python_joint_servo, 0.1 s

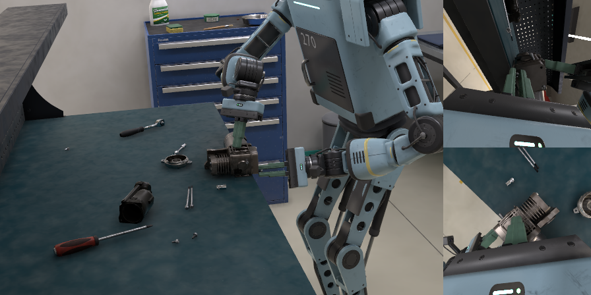R joints 64 1 -73 97 -148 87 35, 411 127 91, 32 30 -90, 71 -70 2, 0. L joints 5 39 -55 107 -97 -48 2, 352 165 11, 97 -23 0, -10 -44 89, 9. Torso joints 480. Base. Camera 963 1721 697, -28 -90 -34, -95 32 -5
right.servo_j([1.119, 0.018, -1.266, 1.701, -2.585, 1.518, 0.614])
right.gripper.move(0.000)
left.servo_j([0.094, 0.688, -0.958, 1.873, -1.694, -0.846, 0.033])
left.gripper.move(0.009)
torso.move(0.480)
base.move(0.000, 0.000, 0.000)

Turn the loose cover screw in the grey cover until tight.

right.servo_j([1.113, 0.017, -1.275, 1.680, -2.586, 1.506, 0.609])
left.servo_j([0.070, 0.674, -0.920, 1.881, -1.699, -0.817, -0.473])
left.gripper.move(0.000)
